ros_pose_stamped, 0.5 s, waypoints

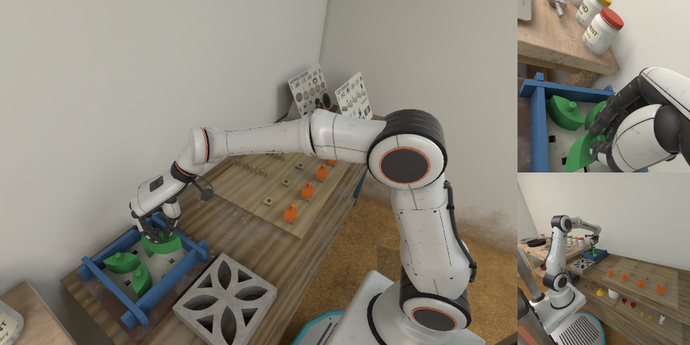R 656 299 168, 6 6 -100, 47 88 8, 4, tips 21 52 177, 33 76 178, 8 79 178, -14 61 79, -31 59 72. Base. Camera 165 440 736, 52 -58 -63, -74 -67 1
pose: {position: {x: 0.6558, y: 0.2987, z: 0.1683}, orientation: {x: 0.243, y: 0.969, z: 0.037, w: 0.020}}
gripper: {position: 0.0045}
thumb: {thumb_x: 0.0214, thumb_y: 0.0517, thumb_z: 0.1765}
index: {index_x: 0.0335, index_y: 0.0764, index_z: 0.1778}
middle: {middle_x: 0.0081, middle_y: 0.0786, middle_z: 0.1779}
ring: {ring_x: -0.0141, ring_y: 0.0606, ring_z: 0.0792}
little: {little_x: -0.0310, little_y: 0.0590, little_z: 0.0718}
base: {forward: 0.0000, left: 0.0000, turn_left: 0.000}

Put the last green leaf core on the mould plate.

pose: {position: {x: 0.6552, y: 0.2988, z: 0.1110}, orientation: {x: 0.212, y: 0.976, z: 0.035, w: 0.023}}
gripper: {position: 0.0000}
thumb: {thumb_x: 0.0204, thumb_y: 0.0618, thumb_z: 0.1725}
index: {index_x: 0.0325, index_y: 0.0734, index_z: 0.1758}
middle: {middle_x: 0.0081, middle_y: 0.0716, middle_z: 0.1739}
ring: {ring_x: -0.0145, ring_y: 0.0607, ring_z: 0.0792}
little: {little_x: -0.0303, little_y: 0.0589, little_z: 0.0719}
